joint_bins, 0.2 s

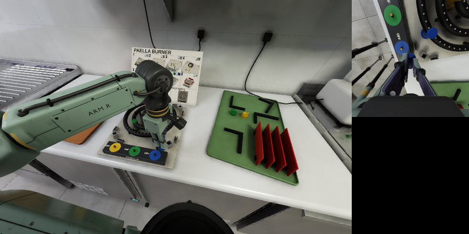R joints -97 109 64 133 -121 -94 -118, 504 122 102, 1 0 -100, 97 -23 1, 9. Torso joints 615. Base. Head 11 43. Camera 237 16 488, 72 14 -68, 20 -98 0

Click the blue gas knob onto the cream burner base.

110 127 126 131 126 128 113 0 128 128 128 128 128 128
